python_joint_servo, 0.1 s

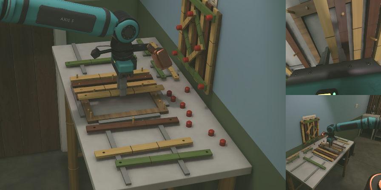R joints 10 18 90 0 71 10, 814 -132 53, 0 0 -100, 33 94 0, 25. Camera 55 -1249 853, 52 68 -52, 81 -58 4
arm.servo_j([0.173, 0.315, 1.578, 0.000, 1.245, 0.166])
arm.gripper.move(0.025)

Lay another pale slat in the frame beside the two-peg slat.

arm.servo_j([0.174, 0.322, 1.599, 0.000, 1.218, 0.165])
arm.gripper.move(0.000)
